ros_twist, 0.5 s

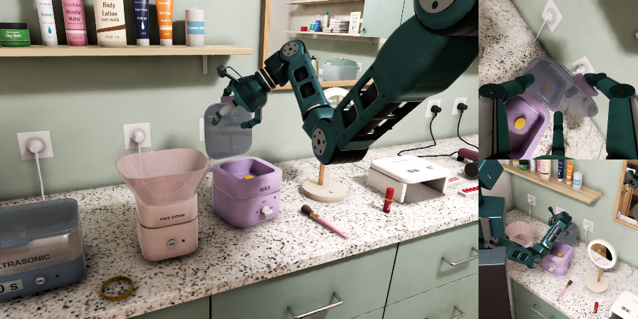R 541 -382 1131, 67 -38 -64, -33 -92 20, 88, tips 0 -52 153, 46 26 153, -45 26 152. Camera 168 508 1362, 33 -87 -35, -93 -36 2

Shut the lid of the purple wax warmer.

twist: {linear: {x: -0.138, y: 0.102, z: -0.007}, angular: {x: 0.18, y: -0.17, z: -0.10}}
gripper: {position: 0.066}
thumb: {thumb_x: 0.000, thumb_y: 0.014, thumb_z: 0.000}
index: {index_x: -0.014, index_y: -0.008, index_z: 0.000}
middle: {middle_x: 0.015, middle_y: -0.008, middle_z: -0.002}
